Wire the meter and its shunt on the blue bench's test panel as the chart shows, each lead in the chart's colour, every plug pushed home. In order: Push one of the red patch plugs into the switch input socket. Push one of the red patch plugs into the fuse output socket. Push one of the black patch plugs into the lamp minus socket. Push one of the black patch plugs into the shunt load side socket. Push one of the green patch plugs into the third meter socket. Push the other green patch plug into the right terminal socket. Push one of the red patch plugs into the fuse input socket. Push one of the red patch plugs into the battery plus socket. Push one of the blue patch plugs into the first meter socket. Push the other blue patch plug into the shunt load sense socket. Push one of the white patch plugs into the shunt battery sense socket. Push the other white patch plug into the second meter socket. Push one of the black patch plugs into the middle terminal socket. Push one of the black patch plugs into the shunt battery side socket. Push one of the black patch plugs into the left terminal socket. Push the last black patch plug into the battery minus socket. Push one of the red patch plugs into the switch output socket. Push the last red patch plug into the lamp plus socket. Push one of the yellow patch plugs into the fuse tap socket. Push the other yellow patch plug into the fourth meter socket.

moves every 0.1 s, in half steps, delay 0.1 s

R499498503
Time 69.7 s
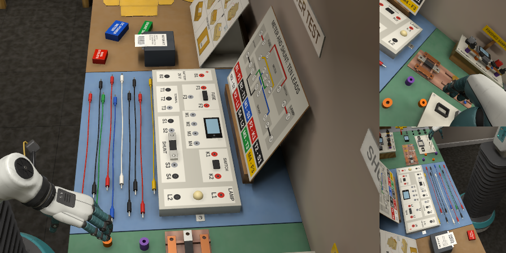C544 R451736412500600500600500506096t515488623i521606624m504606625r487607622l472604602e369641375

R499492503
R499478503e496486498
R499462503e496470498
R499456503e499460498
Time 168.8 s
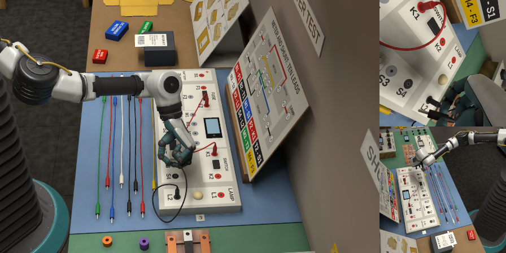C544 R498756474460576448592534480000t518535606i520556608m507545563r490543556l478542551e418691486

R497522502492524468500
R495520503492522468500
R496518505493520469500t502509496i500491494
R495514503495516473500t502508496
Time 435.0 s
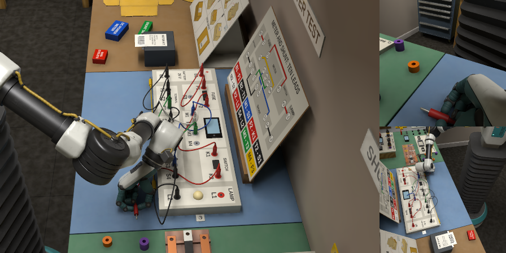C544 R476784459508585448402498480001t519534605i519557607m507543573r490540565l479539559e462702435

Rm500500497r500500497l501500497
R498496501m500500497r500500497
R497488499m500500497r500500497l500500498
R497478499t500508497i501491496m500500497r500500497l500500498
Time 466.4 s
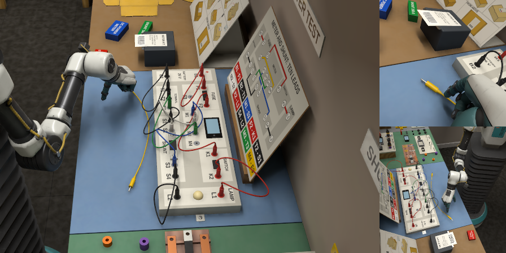C544 R453772572479597515570504571062t515494624i515598625m506544575r490540567l478539559e414744476

hold
hold
hold
hold
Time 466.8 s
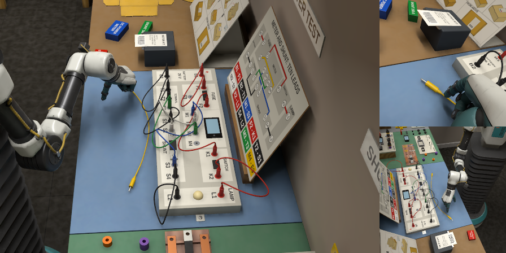C544 R453772572479597515570504571062t515494624i515598625m506544575r490540567l478539559e414744476

hold
hold
hold
hold
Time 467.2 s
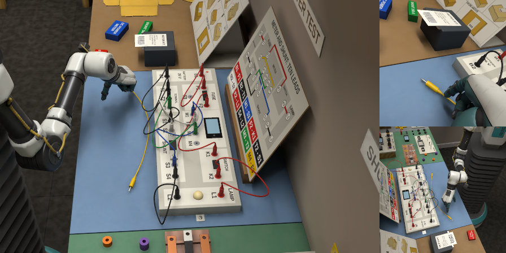C544 R453772572479597515570504571062t515494624i515598625m506544575r490540567l478539559e414744476

hold
hold
hold
hold
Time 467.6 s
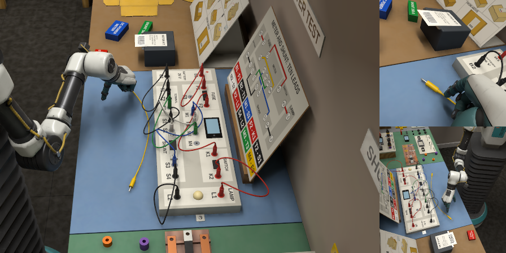C544 R453772572479597515570504571062t515494624i515598625m506544575r490540567l478539559e414744476

hold
hold
hold
R499498503503502501500t500507500i500494500
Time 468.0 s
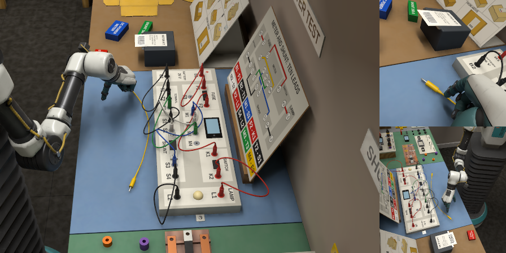C544 R453772572479597515570504571062t515494624i515598625m506544575r490540567l478539559e414744476

R503500505504502502500t500511497i500488494
R507502507507504503500t500512493i500489493
R509500511509506504500t500512486i501487483
R510502513509508504500t500511485i501489486
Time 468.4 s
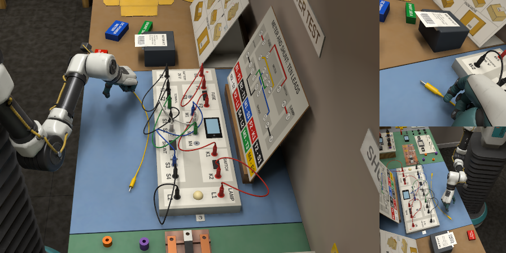C544 R454772573478596518572503570042t515507620i515585619m506544575r490540567l478539559e415744476

R510502513509506504500t501512489i501490491
R510502515509506504500t501512495i501490498
R508500514509506504500t501510498i501488500
R510502513510508505500t501510499i501495500
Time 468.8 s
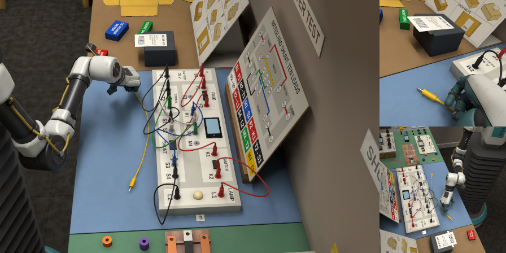C544 R456773576476594525575501566021t516522607i517571608m506544575r490540567l478539559e416744476

R510502513510506505500i501495500
R510502513509506504500
R510502513509506504500t500495499i501495498m500500499r500500499
R509502511509508504500t500505497i502487494m500500497r500500497l501500498
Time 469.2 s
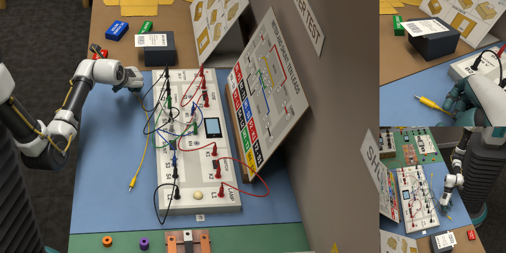C544 R458774579474591532578499563009t517530606i518564608m506544574r490540566l478539559e418743476

R509502511510506505500t500501500i500498499m499500500r500500499l501500500
R507504512510506505500t501510497i501492497m500500499r500501499l500500499
R507504512508506505500t500499501i498507503m500500502r500500501l500500501
R506504510508506505500t500498501r500500501l500500501
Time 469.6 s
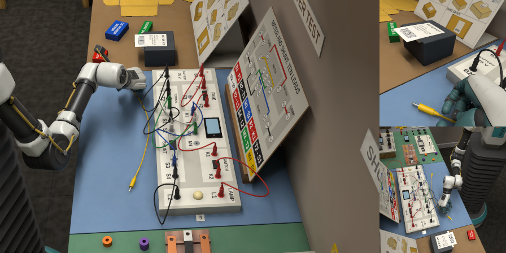C544 R460775582473588540580498560001t518534604i519556605m506543573r490540565l479539558e419743476

R505502508507506503500i499507503
R505502504507504503500
R502500503
hold
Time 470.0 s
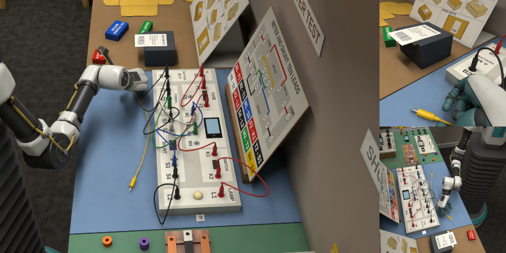C544 R462776584472585544582498557008t517530606i518563608m506543574r490540566l479539559e419743476

hold
hold
R491510520502500499500
R488522538503500501500
R487530536
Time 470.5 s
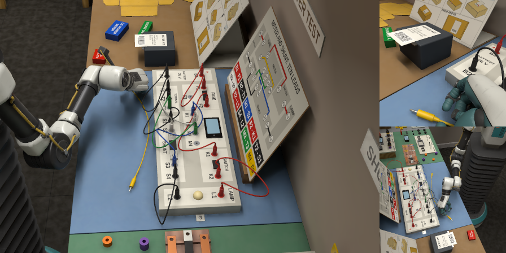C544 R462777585472585545582497557008t517530606i518563608m506543574r490540566l479539559e419743477

R492526521
R494522506
R498514501
hold
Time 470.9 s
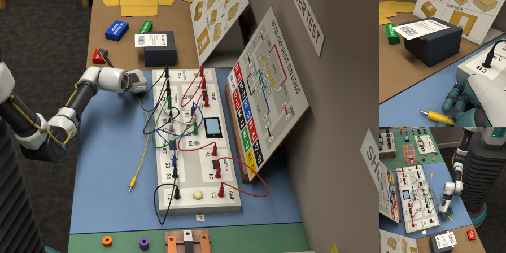C544 R460783590471584545582498557008t517530606i518563608m506543574r490540566l479539559e416743482

hold
Rt500500501
hold
Rt499500501
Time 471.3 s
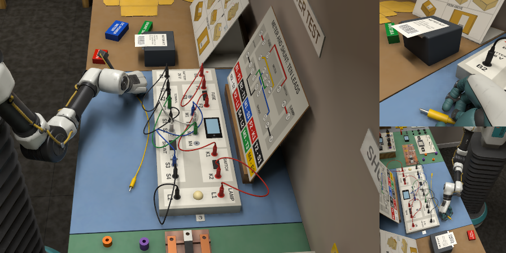C544 R460784590471584545582497557008t518531606i518563608m506543574r490540566l479539559e416743483

Rt499500501
R497502499t499505500i500495500
hold
Ri501495500
Ri501495500
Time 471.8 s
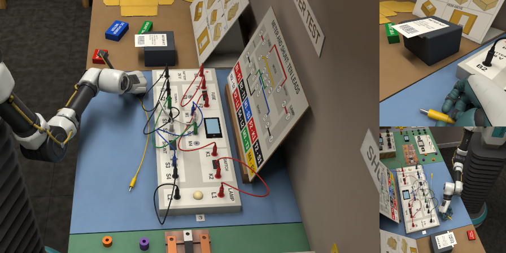C544 R460784590471584546582497557004t518533606i518560608m506543574r490540566l479539559e416743483

Rt499498500i500499499
Rt500501499i501496498m500500499r500500499
Rt500506497i501493496m500500497r500500497l500500497
Rt500509496i501490495l501500497
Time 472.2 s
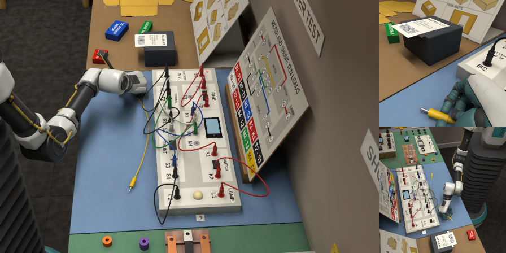C544 R460784590471584546582497557002t518533606i519558608m506543574r490540566l479539559e416743483

Ri501491496m500500497r500500497
Rt500509497m500500497r500500497l501501498
R497496499m500500497l501500498
R497488499m500500497r500500497l500500498
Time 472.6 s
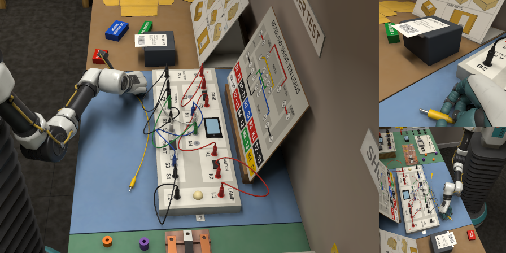C544 R460784590471584546582497557000t518535605i519556607m506544570r490540562l479540556e416743483

R499480498i502491495m500500497r500500497l500500498
R499470498t500506497i501494496m500500497l500500498
R497466499t501503498i501496498m500500497r500501497l500501498
R497468499m500500497
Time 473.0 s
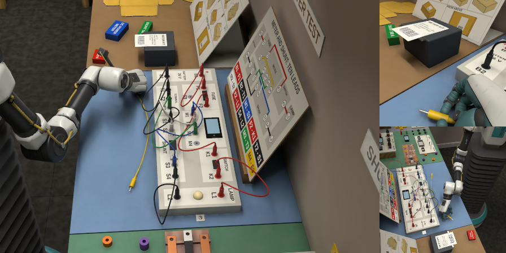C544 R460781590471584545582497557000t517535606i519556608m507544567r490540559l479540553e416743482

R497474499m500501498l500501499
Rr499502499l500501499
hold
hold
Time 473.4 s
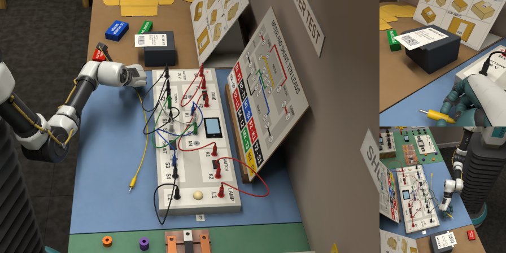C544 R460776590472584545582497557001t518535606i519556608m507544564r490541557l478541552e417743482

R505480497499494494500t500505498i501495497
R510460494496490486500t500508497i501492496
R518438487492482479500i501492495r500501500
R520428483489478474500t501509496i502491495m500500499
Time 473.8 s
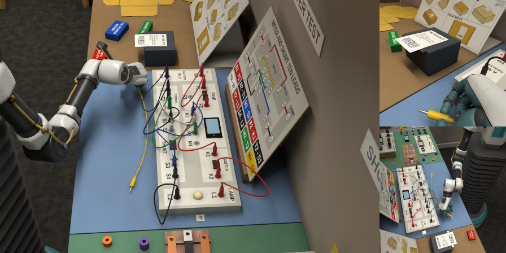C544 R461774589473586544580495559001t517535606i519556608m507545564r490542556l478542551e418742482

R526424481488476470500i502491495r500501499
R531430481488476470500
R538438481486476471500
R548444482486476471500
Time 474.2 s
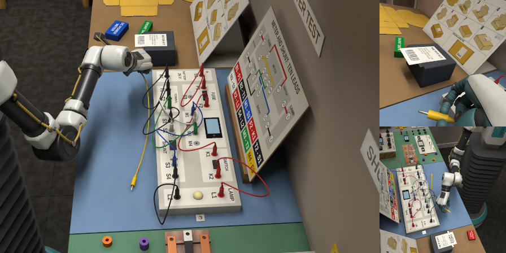C544 R467761585485593534568486571000t517535606i520556608m507545563r490543556l478542551e425740481

R558454483486476471500
R566460480486476471500
R574464480485476469500
R578470477486476471500
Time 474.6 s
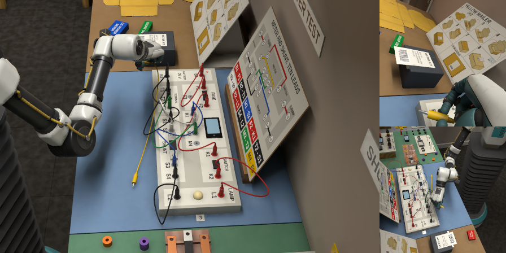C544 R479752581499597523552481583000t517535606i519556608m507545563r490543556l478542551e436735480

R580478476485476472500
R580484476485478472500t502510495
R576492479485478469500t502509496m500501500
R572504479485478469500t502511495i502490494
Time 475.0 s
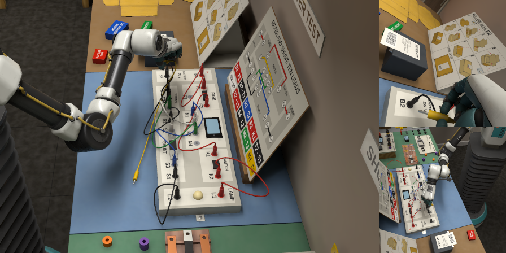C544 R496748577515598514534481592000t517535606i519556608m507545563r490543556l478542551e447727478

R566516480484478470500t502512494i502488493
R558526483484478470500t502514492i501486491
R552540484484476470500i499487492
R545548486486476471500t501510495i502490494l500500499
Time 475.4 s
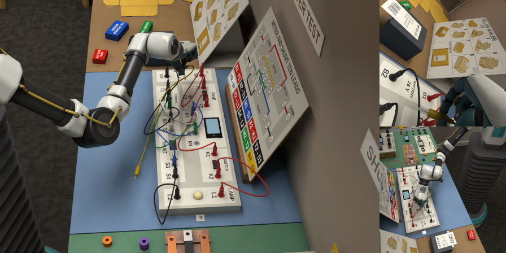C544 R510751573533594508516486598000t518535606i519555608m507545563r490543556l478542551e451724479

R536550487488480472500i502490495
R529546486488482477500t501509496i502491495
R520536490491486482500
R515524493494490487500
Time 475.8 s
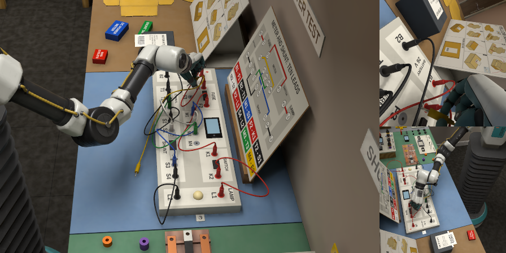C544 R519761570549587505500494600000t518535606i519556608m507545563r490543556l478542550e450724480

R507522496
R503524498
R504522500
R507514500
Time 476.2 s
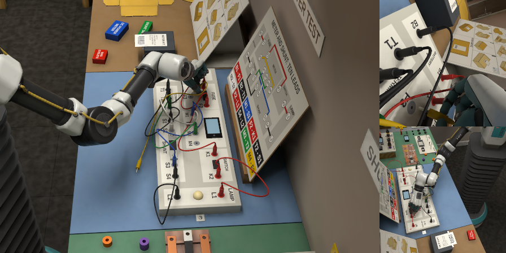C544 R522766570553584505495497600000t518535606i519556608m507545563r490543556l478542550e449725481

R504506500
hold
hold
hold
